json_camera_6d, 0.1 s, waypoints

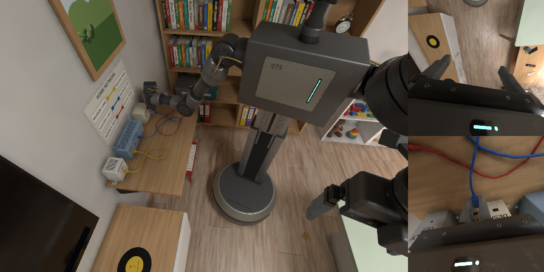R -342 -164 1295, -11 60 79, -13 78 -61, 14. L 238 150 306, 0 61 79, 91 33 -26, 110. Base. Camera 969, 0 -62 -79
{"right": {"position": [-0.342, -0.164, 1.295], "rotation": [0.986, 0.167, 0.009, -0.127, 0.780, -0.613], "gripper": 0.014}, "left": {"position": [0.238, 0.150, 0.306], "rotation": [0.420, -0.717, 0.557, 0.907, 0.330, -0.259], "gripper": 0.110}, "base": [0.000, 0.000, 0.000]}

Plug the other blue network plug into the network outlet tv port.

{"right": {"position": [-0.342, -0.164, 1.295], "rotation": [0.986, 0.165, 0.014, -0.122, 0.783, -0.610], "gripper": 0.000}, "left": {"position": [0.239, 0.149, 0.306], "rotation": [0.420, -0.716, 0.557, 0.907, 0.330, -0.260], "gripper": 0.110}, "base": [0.000, 0.000, 0.000]}
